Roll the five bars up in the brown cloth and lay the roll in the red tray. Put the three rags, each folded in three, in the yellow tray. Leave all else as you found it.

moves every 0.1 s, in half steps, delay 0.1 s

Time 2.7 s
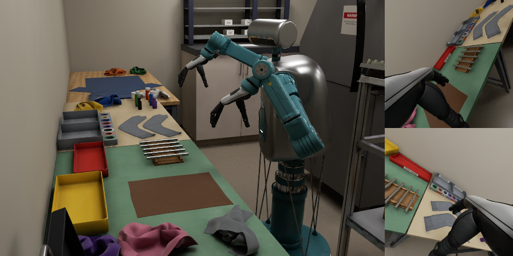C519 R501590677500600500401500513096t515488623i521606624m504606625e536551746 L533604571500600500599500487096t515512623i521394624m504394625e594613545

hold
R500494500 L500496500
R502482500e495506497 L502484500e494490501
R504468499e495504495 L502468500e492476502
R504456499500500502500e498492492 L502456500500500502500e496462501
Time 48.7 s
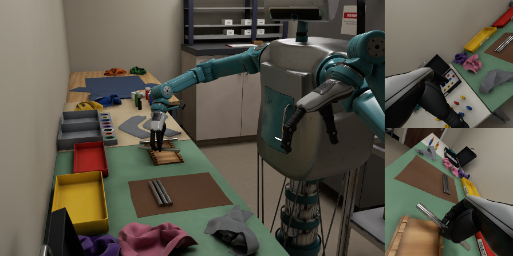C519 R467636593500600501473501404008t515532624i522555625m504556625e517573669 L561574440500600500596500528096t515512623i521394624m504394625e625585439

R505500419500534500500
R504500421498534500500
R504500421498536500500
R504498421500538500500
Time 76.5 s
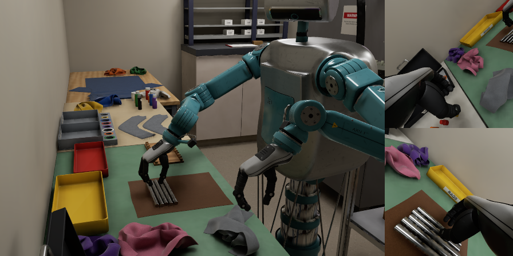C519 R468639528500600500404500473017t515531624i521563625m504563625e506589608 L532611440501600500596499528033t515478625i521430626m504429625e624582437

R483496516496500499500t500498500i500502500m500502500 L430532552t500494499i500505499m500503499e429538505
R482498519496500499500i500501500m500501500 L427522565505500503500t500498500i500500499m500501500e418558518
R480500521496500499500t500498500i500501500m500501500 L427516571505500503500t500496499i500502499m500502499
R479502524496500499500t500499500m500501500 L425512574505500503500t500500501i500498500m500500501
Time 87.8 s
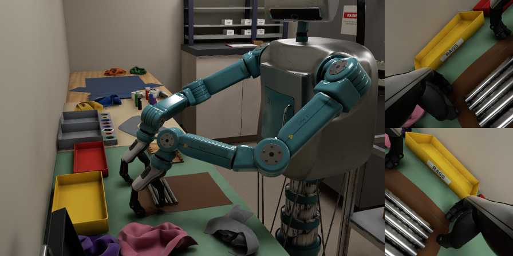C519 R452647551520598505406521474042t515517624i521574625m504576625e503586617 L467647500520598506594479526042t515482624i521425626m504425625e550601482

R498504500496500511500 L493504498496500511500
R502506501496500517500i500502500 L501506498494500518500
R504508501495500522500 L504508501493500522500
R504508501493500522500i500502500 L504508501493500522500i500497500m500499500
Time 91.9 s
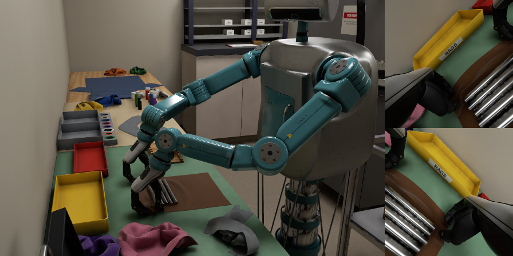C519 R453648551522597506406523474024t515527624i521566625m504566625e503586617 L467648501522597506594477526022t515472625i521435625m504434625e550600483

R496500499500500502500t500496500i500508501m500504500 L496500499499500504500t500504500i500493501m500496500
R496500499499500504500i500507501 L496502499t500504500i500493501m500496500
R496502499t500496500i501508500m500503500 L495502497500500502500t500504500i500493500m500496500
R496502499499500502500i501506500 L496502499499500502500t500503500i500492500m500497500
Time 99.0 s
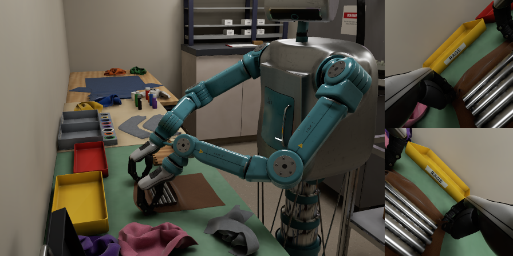C519 R454649551495600499404495473000t517544622i523555625m504551623e506591626 L467649500500600500596500527000t515451621i523447625m504449623e559608478

L494498499509500469500t501501500i498504498m500498501
L495498497508500471500t500510503i498498500m500495502
L496498499507500476500t500511503i499497500m500495502
Ri497484494 L496498501503500487500t500511502i500495500m500494501
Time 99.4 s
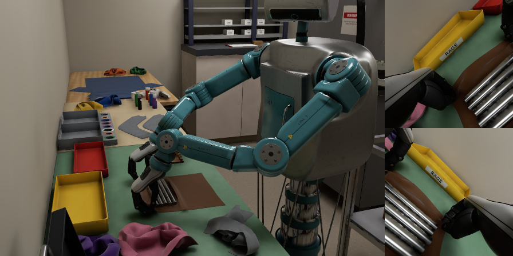C519 R454649551495600499404495473000t517544622i523555625m504551623e506591626 L467648500522597506594477526000t515457623i522446625m504446624e550601482

L496498499t500506501i500497500m500497500
Ri496485493m500495498 L498500499499500502500t500506500i500495500m500495500
Rt502521491i496485493m500494498 L498500499t500503500i499497500m500498500
L498500499499500504500t500505500i500495500m500495500
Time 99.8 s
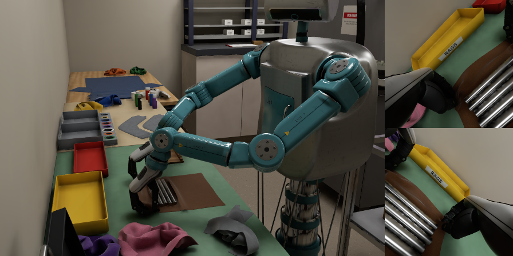C519 R454649551495600499404495473000t515543623i522554625m504551623e506591626 L467648500525597507593474526010t515466624i522441625m504440625e547598484

L498500499t500503500i500497500m500498500
Rt502521490i497483493m501494497 L498500499t500505500i500495500m500494500
L496500499499500502500t500502500i500498500m500498500
L496500501499500504500t501506500i500494500m500494500
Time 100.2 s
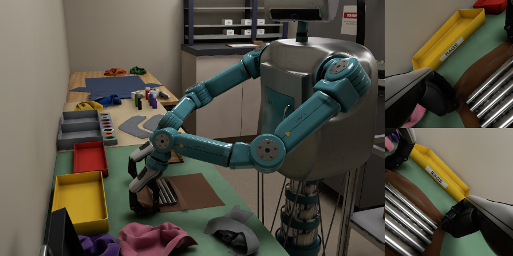C519 R454649551495600499404495473000t516544623i523554626m504551624e506591626 L466648500523597506594476526020t515471624i521436625m504435625e548599483

Rm501494497 L498500500499500504500t501503500i500497500m500498500
Rt502522490 L498500499t500506500i500494500m500494500
L498500499500500502500t500502500i500497500m500498500
L496500499499500504500t500506500i500493500m500494500
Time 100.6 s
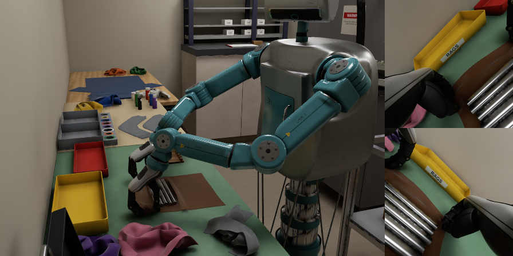C519 R454649551495600499404495473000t516544623i523554626m505551624e506591626 L465648500521598506594479526029t515475624i521431625m504431625e548599483

Lt500503500i500497500m500498500
L498500499499500502500t500506500i500493501m500494500
L498500499499500502500t500503500i500496501m500498500
Ri496483492m500493497 L498500499499500504500t500506500i500491500m500494500
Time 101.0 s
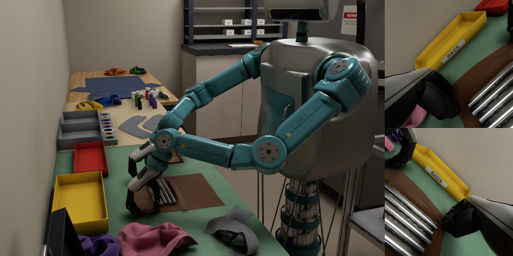C519 R454649551495600499404495473000t516544623i523554626m505551624e506591626 L464647500518598505595481526039t515480624i521426625m504426625e549600483

L498502499499500504500i500492500
Ri498482492 L500504500496500511500
Rm501493496 L502508501495500522500
L506510501494500526500i499498500
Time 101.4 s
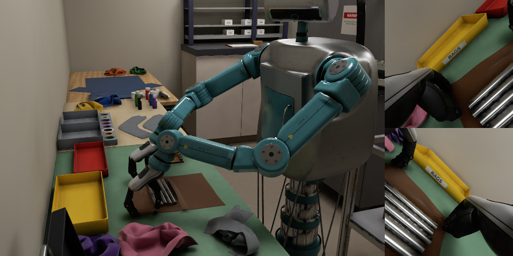C519 R454649551495600499404495473000t512544623i516555626m504552625e506591626 L464648499511599503596489526049t515485624i521419625m504421625e550601482

L506510501493500524500
L502508501495500515500
L500506502i500500501
L500510500i501503500
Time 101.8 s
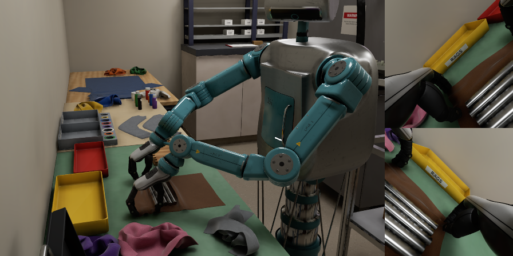C519 R454649551495600499404495473000t513544623i517555626m504552625e506591626 L464649500497600499596504526051t514486624i520418625m504421625e557607479

hold
L502510500t502499501i500503500
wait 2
Li500501500
Lt501494499i500504499m500502500
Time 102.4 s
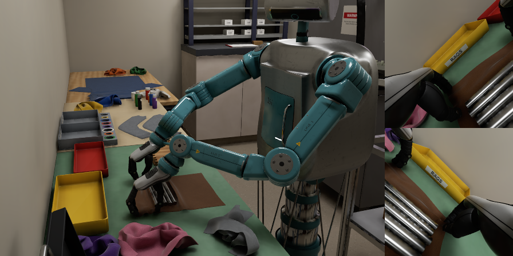C519 R454649551495600499404495473000t513544623i517555626m504552625e506591626 L464648500497600499596503526049t514485625i521421626m504421625e557607479

Lt502486498i500509499m500505500
L504510501t502483497i500510498m500505499
Lt502478496i500513498m500508499
L502508500499498502500i500510498m500507499
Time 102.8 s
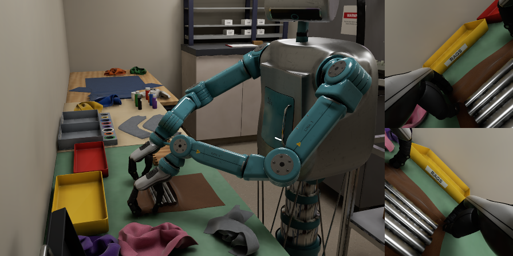C519 R454649551495600499404495473000t513544623i517555626m504552625e506591626 L465649500497600499596503526030t516474623i521431624m504426624e558607479

Lt500491498i500506499m500506499
Lt500497500i500503500m500504500
L502504500t499502501i500500501
Lt499503502m500502501
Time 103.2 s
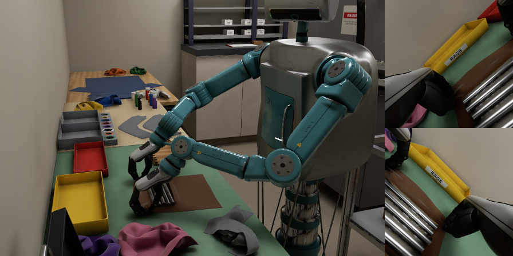C519 R454649551495600499404495473000t513544623i517555626m504552625e506591626 L465649500496600499596504527011t517462621i521439623m504433624e558608480

L502504500t499504502
L502504500t499502501m500502500
L502504500500500500500t499502501m500502500
L504506499i500501500
Lt500497500i500504500m500503500
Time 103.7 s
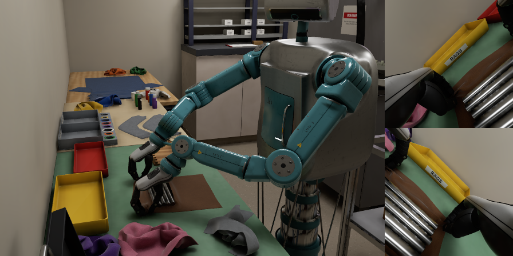C519 R454649551495600499404495473000t513544623i517555626m504552625e506591626 L465649500495600499596505527011t516463622i521438624m504435624e559608479

L502504500t500494499i500506499m500504500
L502504501t501489496i500509497m500505498
Lt501487495i500510497m500506498
Lt501490497
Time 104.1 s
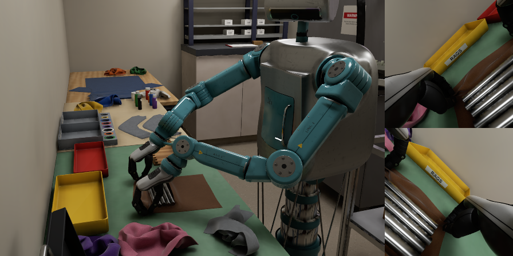C519 R454649551495600499404495473000t513544623i517555626m504552625e506591626 L466649500495600499596505527002t517458621i521443623m504440624e559608479

Lt501489496
L502504500t501487495i499510497m500504500
Lt501486494i499511496m500505499
L502504500500500500500t501485494i499512496
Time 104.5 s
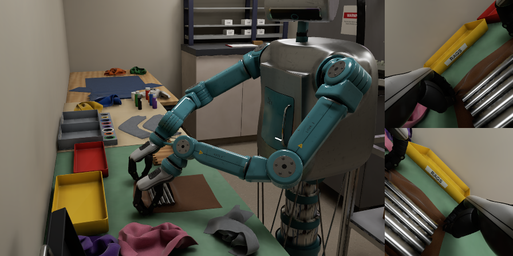C519 R454649551495600499404495473000t513544623i517555626m504552625e506591626 L466649500495600499596505527000t517457621i522444624m504443623e559608479

Lt501484493i499513495m500505498
Li498514495
L502506501t501484493m501504499
Lt501483493m501503499
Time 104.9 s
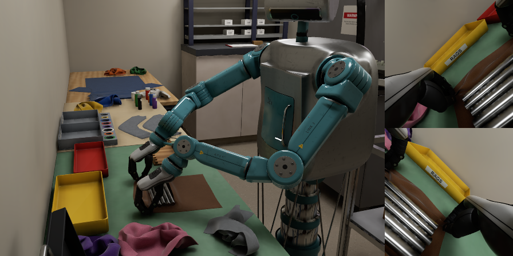C519 R454649551495600499404495473000t513544623i517555626m504552625e506591626 L466649500495600499596505527000t517457621i521444624m504446622e560609479

L502506500i500515494m500503499
Lm500504499
Lt502482492i500516494
hold
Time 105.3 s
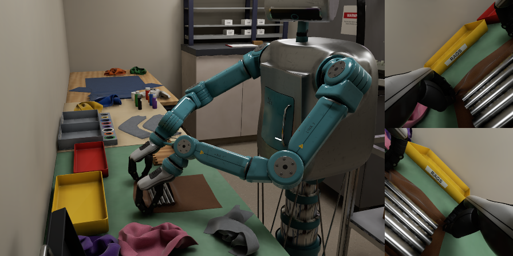C519 R454649551495600499404495473000t513544623i517555626m504552625e506591626 L466649500495600499596506527000t516456622i522444625m504448622e560609479

Li498517493m500503499
L502504500t502482492
L502500500t502483492
hold
L500500500m500503499
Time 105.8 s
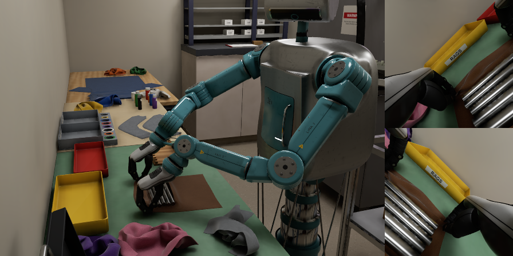C519 R454649551495600499404495473000t513544623i517555626m504552625e506591626 L467649500495600499596505527000t515453621i523445625m504450622e560609479

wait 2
Lt503484493
R500498502 L500498500i497516493
R500494502 L502494501e500496492
R502490501 L502490501m501503499
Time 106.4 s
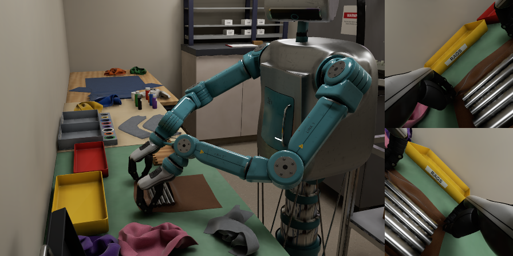C519 R454648551495600499404495473000t513544623i517555626m504552625e506591627 L467649500495600499596505527000t514452621i523445625m504450622e560609479

R502488500 L504488501
R502488501 L504488501t503486493i495516493
R502486501 L504488501
R502486501 L504488501i497517493
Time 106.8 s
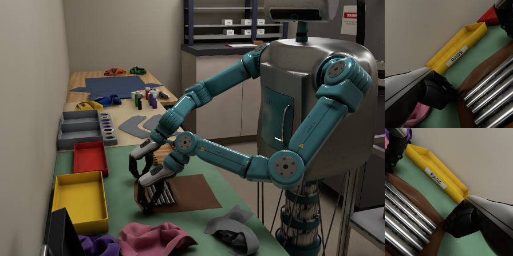C519 R454646551495600499404495473000t513544623i517555626m504552625e506590627 L468646501495600499596505527000t514451621i523445625m505450623e560608477

R502488501 L504488499
R502490500 L502490501
Lt502487493m500505497
Li495510495
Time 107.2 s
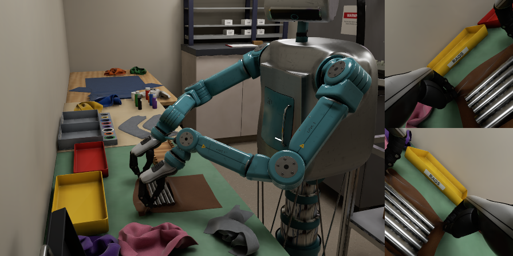C519 R455644552495600499404495473000t513544623i517555626m504552625e505590628 L468644501495600499596505527000t515449620i525452623m505449624e560608477

Lm500505498
hold
hold
L491500498500500498500t503492496i496506496m501502498
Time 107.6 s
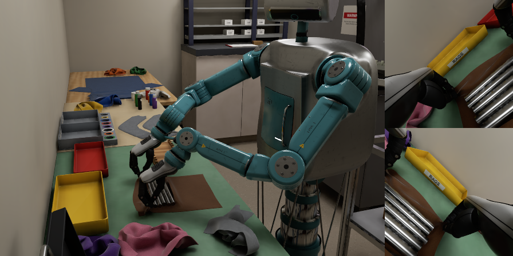C519 R455644551495600499404495473000t513544623i517555626m504552625e505590628 L468644501495600499596505527000t515448620i524452623m504449624e560608477

L485502495501500496500t501510502i498494501m500491501
Lt500527504i499476503m499481502
L496500499t500534505i501473503m500477503
Lt500532503i500479501m500483501
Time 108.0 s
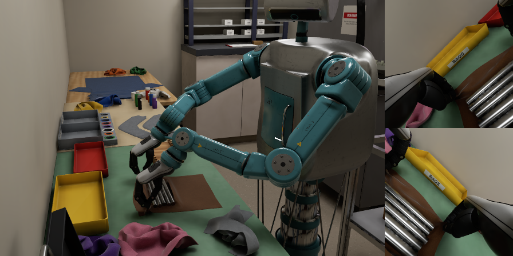C519 R455644551495600499404495473000t513544623i517555626m504552625e505590628 L466644500497600499596503527000t514454620i522444625m504442624e558607478

L500500500i500488500m500488500
Lt500508500
Li499497500m500496500
Lt501501501
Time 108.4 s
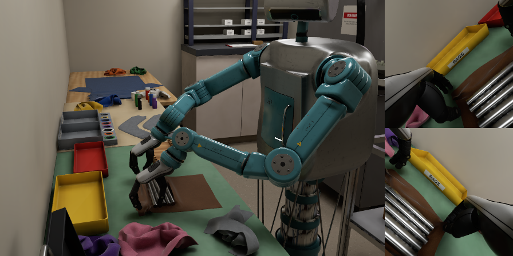C519 R455644551495600499404495473000t513544623i517555626m504552625e505590628 L466644500497600499596503527048t514485623i523421626m504422626e558606478

Lt501499501i499501499
hold
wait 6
L498500500t500498500i500501500m500501500
L497502503t501492499i500505499m500503499
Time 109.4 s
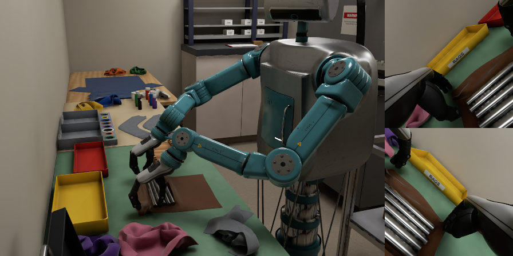C519 R455644551495600499404495473000t513544623i517555626m504552625e505590628 L466644500497600499596503527049t515485625i521422625m504421626e558606478

L497502505t500495500i500505500m500505500
L497500505t500496500i500504500m500505500
L497500505t500497500i500503500m500505500
L497502505t500496500i500504500m500505500
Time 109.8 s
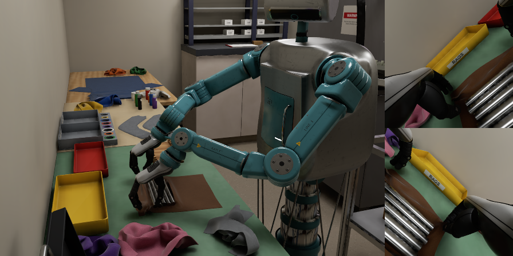C519 R455644551495600499404495473000t513544623i517555626m504552625e505590628 L466644501497600499596503527038t515479624i521427625m504426625e557606478

L497502505t500496500i500504500m500505500
L497502505t500496500i500504500m500504500
L499508502i500501500m500501500
L500514500t501489498i499506499m500503499
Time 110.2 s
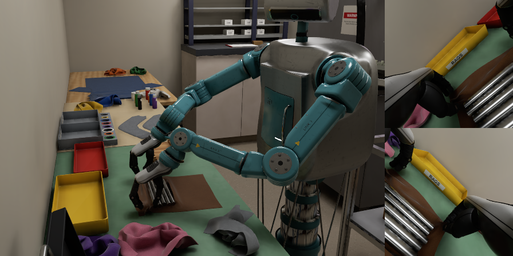C519 R455644551495600499404495473000t513544623i517555626m504552625e505590628 L465645502497600499596503527028t515475624i521431625m504431625e557606479

L500520500t500499500i499500500m500501500
L500520500t500493498i500504499m500503499
Lt499505501i500498501m500500501
hold
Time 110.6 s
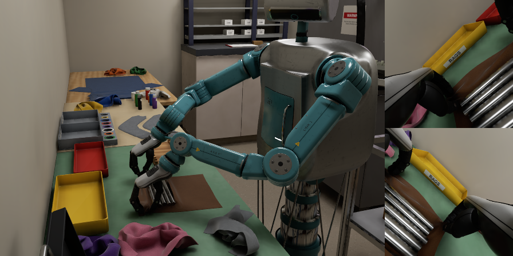C519 R455644551495600499404495473000t513544623i517555626m504552625e505590628 L465648502497600499596503527020t516469623i521434624m504433625e557607480

Li500498501
hold
Lt500497500i500503500m500504500
Lt500494500i500505500m500506500
Li500506500m500506500
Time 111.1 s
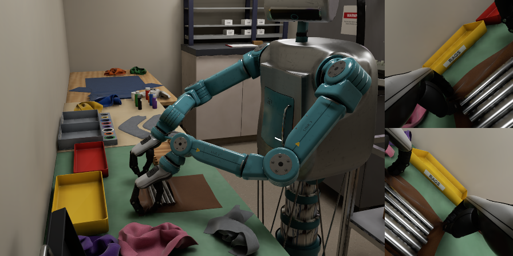C519 R455644551495600499404495473000t513544623i517555626m504552625e505590628 L465648502497600499596503527025t515473624i521433626m504433626e557607480

Lt500495500i500506500m500506500
Lt500495500i500506500m500506500
Li500506500m500506500
Lt500495500i500506500m500506500
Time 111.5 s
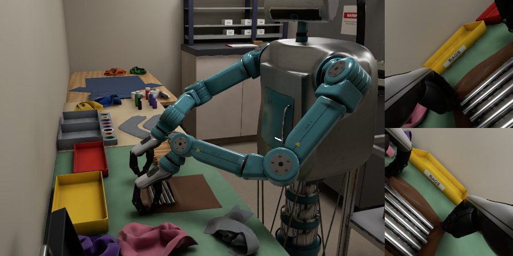C519 R455644551495600499404495473000t513544623i517555626m504552625e505590628 L465648502497600499596503527011t515466625i521440626m504441626e557607480

Lt500495500i500506500m500506500
Lt500495500i500506500m500506500
L500502500t500495500i500507499m500507499
Lt500493500i500507498
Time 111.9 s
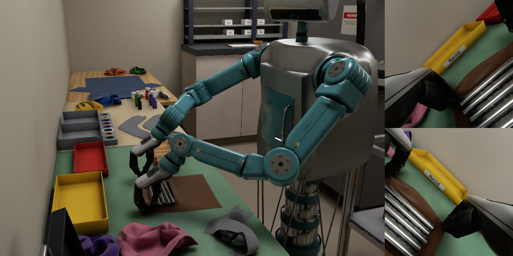C519 R455644551495600499404495473000t513544623i517555626m504552625e505590628 L465648502497600499596503527000t515462625i521447626m504448626e557607480

hold
Lt501491497i500506498m501504498
Lt501486494i499510496m501506497
Lt501482493i498513495m501507496
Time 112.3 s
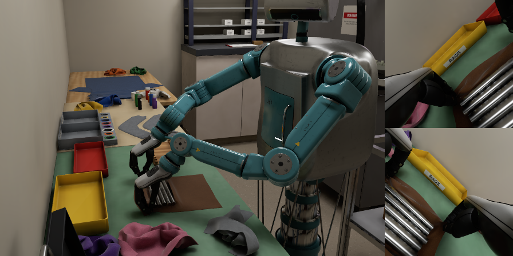C519 R455644551495600499404495473000t513544623i517555626m504552625e505590628 L465648502497600499596503527000t515461626i522448626m503451626e557607480

hold
hold
hold
hold
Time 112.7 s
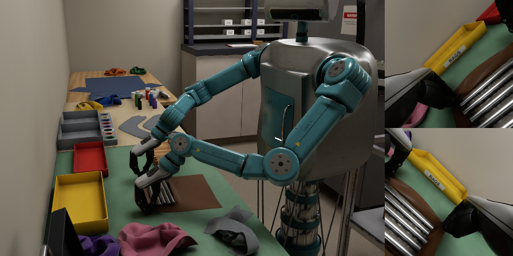C519 R455644551495600499404495473000t513544623i517555626m504552625e505590628 L465648502497600499596503527000t515462626i520450625m504452626e557607480

L504496501
L506490501
L506488501
L507486502
L507486502
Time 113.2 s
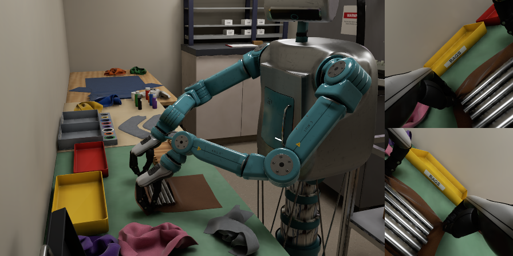C519 R455644551495600499404495473000t513544623i517555626m504552625e505590628 L466647502497600499596503527000t514462626i520450625m504452626e558607479

L507486502
R504498501499500502500 L509488504499500502500
R509496504499500504500 L514488505498500507500
R514492505498500507500 L515490505498500509500
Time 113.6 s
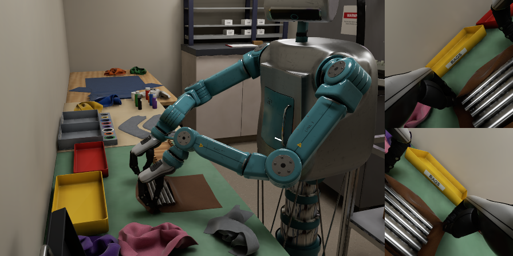C519 R455643551494600498404494473000t513544623i517555626m504552625e506590628 L468644503496600499596504527000t514462626i520450625m504452626e559608479

R517490504498500509500 L517492504498500509500
R518492506498500509500 L520492506498500509500
R518492506498500509500 L520490506496500509500
R518492506498502509500e504500516 L520492506496500509500
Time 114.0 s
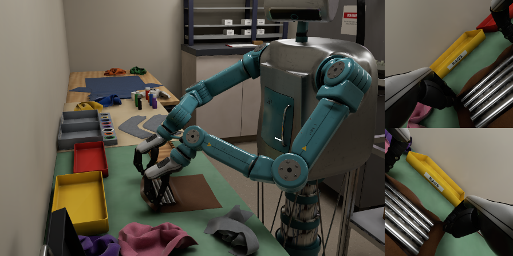C519 R458642552489599497404488473000t513544623i517555626m504552625e507591632 L471642504490599497596511527000t514462626i520451625m504452626e563610477

R517492504498500507500 L517492504498500509500
R511494502499500504500 L511496504499502506500
hold
L500500500
